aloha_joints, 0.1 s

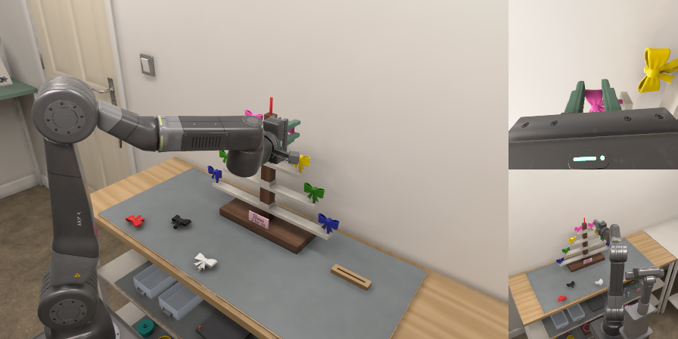R joints 30 17 80 101 33 -15, 656 -193 383, 100 4 0, 0 -3 -100, 26. Torso joints 336. Base. Camera -161 -703 773, 69 55 -48, 63 -78 2
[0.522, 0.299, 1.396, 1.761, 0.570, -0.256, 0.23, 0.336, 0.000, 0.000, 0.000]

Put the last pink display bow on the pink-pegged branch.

[0.522, 0.299, 1.395, 1.760, 0.569, -0.255, 0.37, 0.336, 0.000, 0.000, 0.000]
